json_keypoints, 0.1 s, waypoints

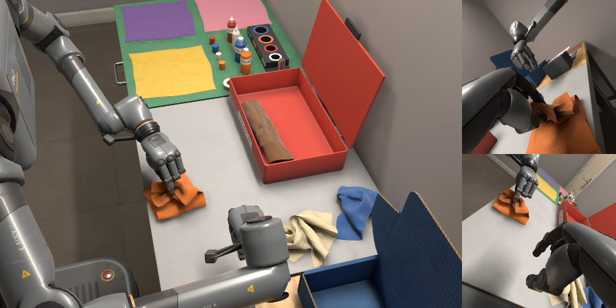R 485 -297 108, 2 8 -100, 13 99 8, 20, tips 17 21 124, 26 71 125, 6 44 75, -13 41 66. L 384 -59 49, 19 -51 -84, -30 78 -55, 0, tips 17 -39 122, 24 -55 124, 6 -45 64, -14 -43 56. Base. Camera 300 -844 971, 20 67 -72, 96 -28 1
{"right": {"points": [482.6, -307.2, 227.5, 482.2, -317.0, 106.3, 487.4, -277.8, 109.6], "thumb": [16.8, 21.4, 123.6], "index": [25.7, 71.0, 125.4], "middle": [5.6, 44.1, 74.8], "ring": [-13.1, 40.6, 66.5]}, "left": {"points": [360.5, 2.8, 148.9, 380.7, -51.0, 43.1, 386.8, -66.6, 54.0], "thumb": [16.7, -39.3, 122.1], "index": [24.3, -55.4, 123.7], "middle": [5.6, -44.6, 63.6], "ring": [-13.6, -42.9, 56.5]}, "base": [0.0, 0.0, 0.000]}

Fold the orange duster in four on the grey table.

{"right": {"points": [481.6, -307.5, 227.3, 481.5, -316.9, 105.9, 486.4, -276.8, 109.6], "thumb": [16.8, 21.5, 123.6], "index": [25.8, 70.8, 125.4], "middle": [5.6, 43.5, 74.1], "ring": [-13.3, 40.9, 67.1]}, "left": {"points": [360.2, 6.1, 143.4, 380.4, -47.9, 37.7, 386.5, -63.5, 48.7], "thumb": [18.0, -44.7, 120.4], "index": [24.3, -49.2, 121.6], "middle": [5.6, -44.7, 63.5], "ring": [-13.5, -43.0, 56.4]}}
